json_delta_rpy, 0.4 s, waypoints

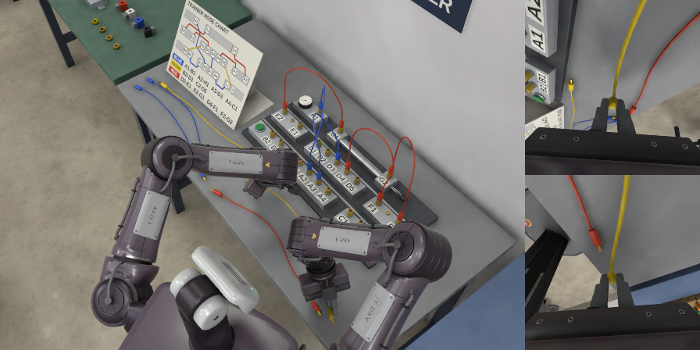R 326 -139 68, -27 -31 -91, 66 -75 6, 12. L 592 199 77, 25 46 -85, -97 11 -23, 12. Base. Camera -191 -251 1333, 52 28 -80, 43 -90 -4

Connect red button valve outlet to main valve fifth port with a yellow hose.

{"right": {"position": {"x": 45.7, "y": -18.4, "z": 32.6}, "rotation": {"roll": 12.3, "pitch": -16.9, "yaw": -6.4}, "grip": 0.00}, "left": {"position": {"x": 24.1, "y": -42.6, "z": 48.0}, "rotation": {"roll": -19.7, "pitch": -5.3, "yaw": 16.4}, "grip": 0.00}}
